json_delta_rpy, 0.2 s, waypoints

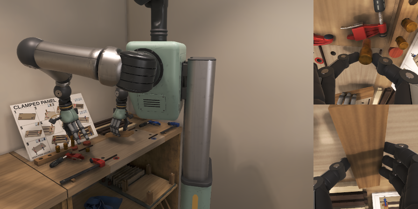R 343 -313 935, 7 0 -100, 40 92 2, 50, tips 0 -33 145, 23 33 147, 0 34 147, -23 29 146. L 503 -74 986, -5 -12 -99, 91 -41 0, 15, tips 0 17 144, 23 -85 142, 0 -16 146, -23 -89 140. Base. Camera -119 852 1413, 20 -95 -24, -98 -21 1

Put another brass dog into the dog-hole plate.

{"right": {"position": {"x": 0.2, "y": 0.0, "z": 0.3}, "rotation": {"roll": -0.1, "pitch": 0.0, "yaw": 0.1}, "grip": 0.27, "thumb": {"thumb_x": 0.0, "thumb_y": 15.1, "thumb_z": -3.0}, "index": {"index_x": 0.0, "index_y": -10.4, "index_z": -1.9}, "middle": {"middle_x": 0.0, "middle_y": -11.4, "middle_z": -2.0}, "ring": {"ring_x": 0.0, "ring_y": -5.3, "ring_z": -1.1}}, "left": {"position": {"x": -105.4, "y": -32.8, "z": -10.0}, "rotation": {"roll": -0.6, "pitch": 0.9, "yaw": -0.1}, "grip": 0.01, "thumb": {"thumb_x": 0.0, "thumb_y": -20.5, "thumb_z": -10.1}, "index": {"index_x": 0.0, "index_y": 6.9, "index_z": 3.0}, "middle": {"middle_x": 0.0, "middle_y": 32.5, "middle_z": -18.0}, "ring": {"ring_x": 0.0, "ring_y": -0.5, "ring_z": -0.2}}, "base": {"forward": 0.2, "left": -0.3, "turn_left": 0.0}}
